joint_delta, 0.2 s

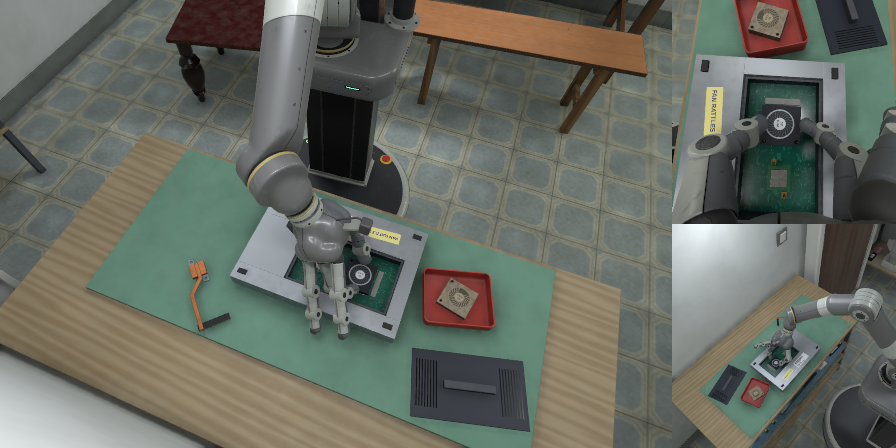R joints -16 32 -9 105 36 57 -39, 601 222 57, 5 53 -85, 100 -8 0, 43, tips 0 -34 176, 30 125 157, 0 32 178, -30 126 156. Torso joints 673. Camera 932 271 793, -49 -14 -86, -29 96 1

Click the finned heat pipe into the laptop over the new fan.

R497480493499481517517491t500504500i500500500m500495500r500500500
